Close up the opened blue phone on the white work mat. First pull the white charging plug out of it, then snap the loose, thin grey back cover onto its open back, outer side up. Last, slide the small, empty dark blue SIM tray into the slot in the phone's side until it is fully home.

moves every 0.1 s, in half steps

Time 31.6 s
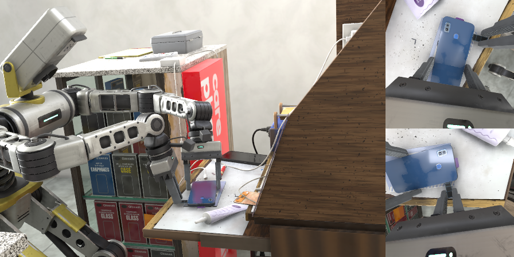C516 R477630542524597497491499400013e405580502 L494630559497593463400500508072e456581639

hold
R502502500
hold
R502502500
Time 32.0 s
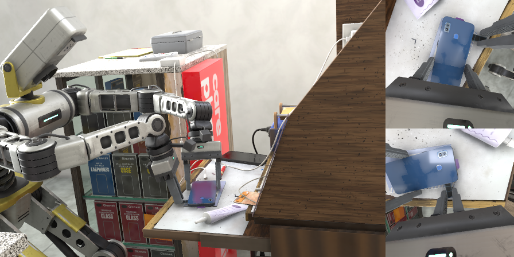C516 R478630542524597497491499400013e405580502 L494630559497593463400500508072e456581639

R502502500
R502502500
R502502498
R504500498
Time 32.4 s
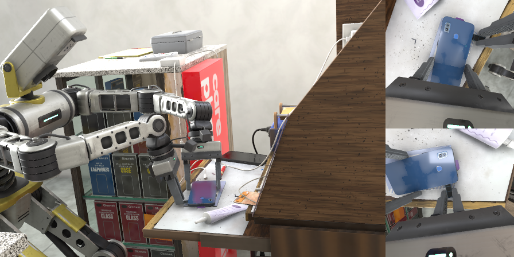C516 R479630542524597497491499400013e406581503 L494630559497593463400500508072e456581639

R508498499
R510498501
R508498499
R506500499
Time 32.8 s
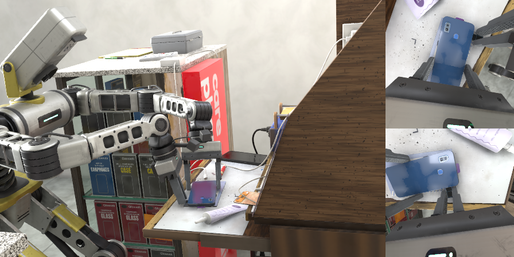C516 R480630541524597497491499400013e407580504 L494630559497593463400500508072e456581639

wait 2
R500500500
hold
R500500500500500500511
hold
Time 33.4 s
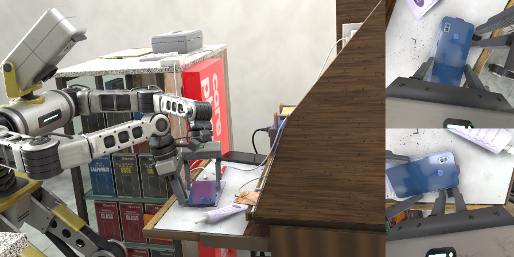C516 R481630541524597497491499400024e407580504 L494630559497593463400500508072e456581639

hold
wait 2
R498500500
R492502501502500502500
R480506502501500508500
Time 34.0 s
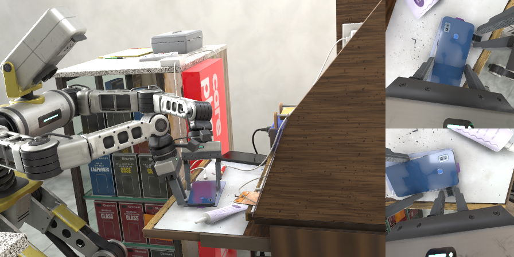C516 R479630542523597498491500400024e407580504 L494630559497593463400500508072e456581639

R470508503501500512500
R472508503501500510500
R478506502501500508500
hold
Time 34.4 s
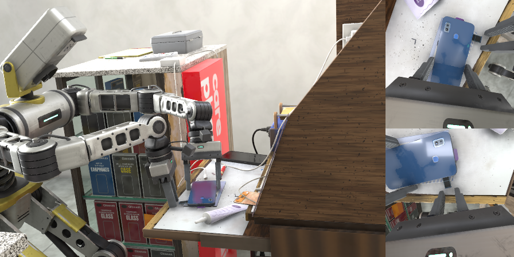C516 R474632542516599498491500400024e406581503 L494630559497593463400500508072e456581639

hold
R500500500
R500500500500500500476
R502500500
R504500500
R510500499
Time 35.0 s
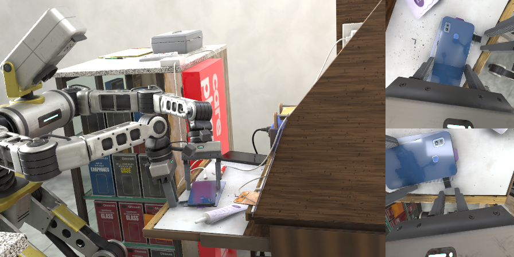C516 R474632542515599498491500400024e406581503 L494630559497593463400500508072e456581639

R516500498
R520498498
R523496496 L498500500500502500500
R523496496 L494502499
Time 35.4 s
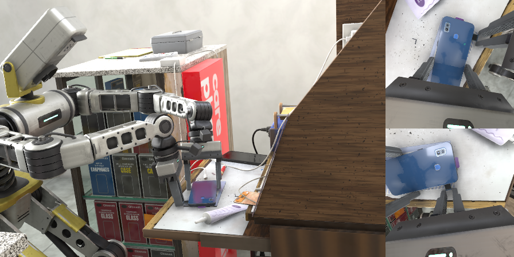C516 R479631541515599498491500400015e408581505 L494630559497593463400500508072e456581640

R516498498 L494502499500504500500
R512498499500500500500 L494500499500506500500
R508500501 L494500501500506500500
R508500499 L490502501500508502500
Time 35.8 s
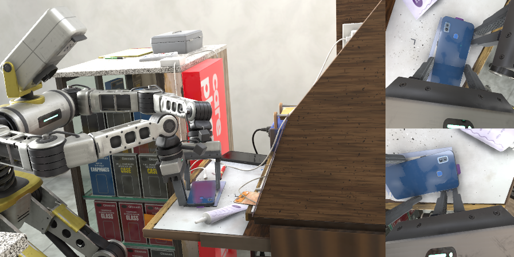C516 R480631542514599498491500400015e410580507 L494630559497593463400501510073e457581640

R508500499 L488502499500510502500
L488500499
R506500499
hold
L488500497
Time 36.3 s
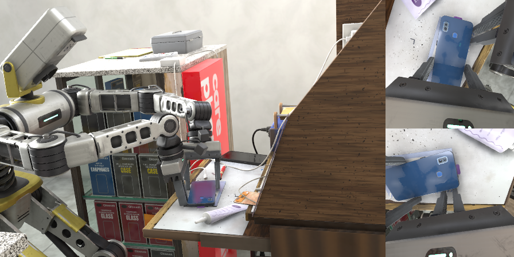C516 R481631541514599498491500400015e410580508 L494630559497593463401501511073e457581640

hold
hold
R506500499500500498510
R506500499500500498509
hold
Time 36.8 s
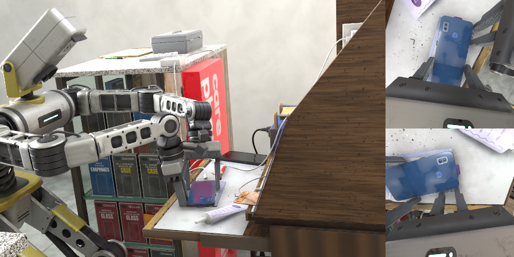C516 R481631541513599499491500400024e410580508 L494630559497593463401501511073e457581640

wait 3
R504498500
R498498502 L492502497502504502500
R492496501 L496500496502500502500
R484494500 L502500498500496502500
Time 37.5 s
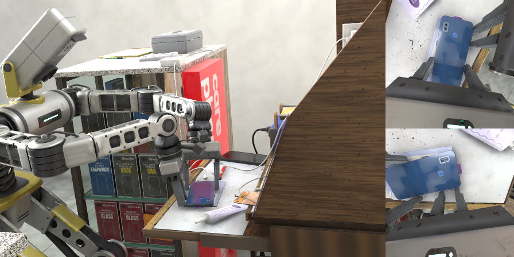C516 R480631542515599499491500400024e409580507 L493630558496593463401500511073e456581639

R474482501 L508500501500494500500
R467464504 L506500501500496500500
R465448504500500500536 L502500500500498500517
R463436504500500500500 L500496500
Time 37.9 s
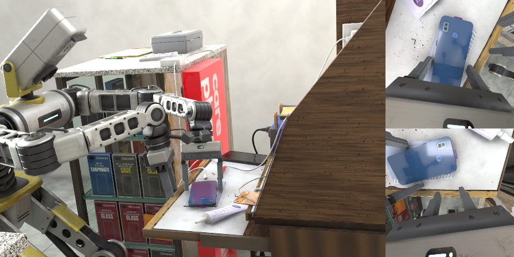C516 R472622542515599498491500400058e406577503 L494630559497593463400500508090e456581639

R470440503 L500482500
R478458502 L498460500
R488478501 L496442502
R496490502 L492424503
